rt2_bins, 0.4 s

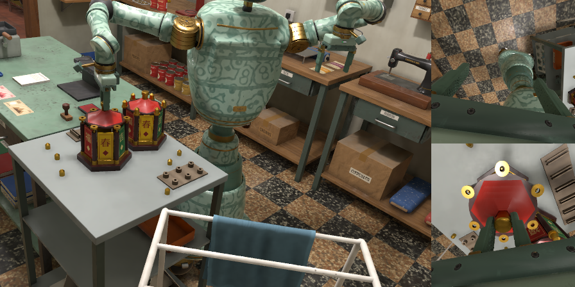R 239 -549 222, 0 0 -100, -99 -16 0, 27. L 353 239 409, 0 0 -100, 0 -100 0, 110. Base. Camera 1551 -660 852, -80 33 -50, 31 94 13

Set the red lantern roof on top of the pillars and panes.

0 127 128 121 128 128 128 216 128 128 128 128 128 128 0 128 128 128
